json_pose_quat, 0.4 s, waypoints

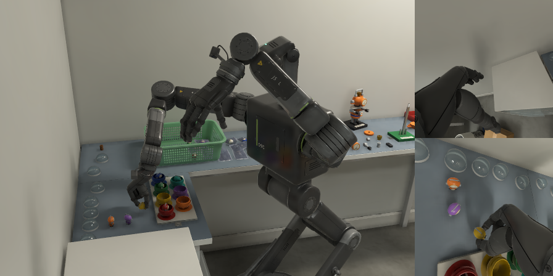R 478 -243 36, -18 25 -95, 52 -79 -31, 5, tips 15 33 124, 16 62 126, 6 44 67, -10 41 59, -22 40 53. L 484 199 516, 0 0 -100, -100 0 0, 96, tips 15 12 123, 21 -106 124, 4 -106 125, -13 -107 122, -28 -104 102. Base. Camera 1013 1034 952, -49 -76 -42, -84 54 0
{"right": {"position": [0.478, -0.243, 0.036], "rotation": [0.146, -0.946, -0.285, 0.051], "gripper": 0.005, "thumb": [0.015, 0.033, 0.124], "index": [0.016, 0.062, 0.126], "middle": [0.006, 0.044, 0.067], "ring": [-0.010, 0.041, 0.059], "little": [-0.022, 0.040, 0.053]}, "left": {"position": [0.484, 0.199, 0.516], "rotation": [0.002, 0.707, -0.707, 0.001], "gripper": 0.096, "thumb": [0.015, 0.012, 0.123], "index": [0.021, -0.106, 0.124], "middle": [0.004, -0.106, 0.125], "ring": [-0.013, -0.107, 0.122], "little": [-0.028, -0.104, 0.102]}, "base": [0.000, 0.000, 0.000]}

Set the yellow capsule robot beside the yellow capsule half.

{"right": {"position": [0.483, -0.253, 0.035], "rotation": [0.196, -0.903, -0.376, -0.065], "gripper": 0.000, "thumb": [0.016, 0.037, 0.123], "index": [0.016, 0.057, 0.124], "little": [-0.021, 0.041, 0.053]}}
